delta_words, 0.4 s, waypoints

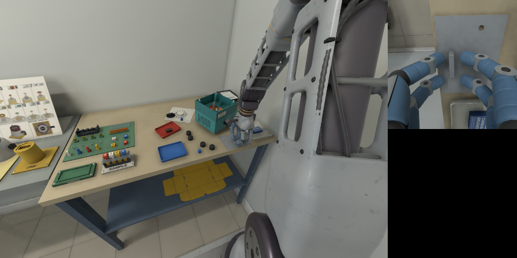R 219 470 505, 0 100 0, -32 0 95, 19, tips 18 -17 147, 18 18 147, -18 19 146, -18 -19 146. Base. Head -19 39. Camera 503, 0 63 78, 100 0 0

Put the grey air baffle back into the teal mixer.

R down 12 close 18t500510500i500491500m500492500r500506500
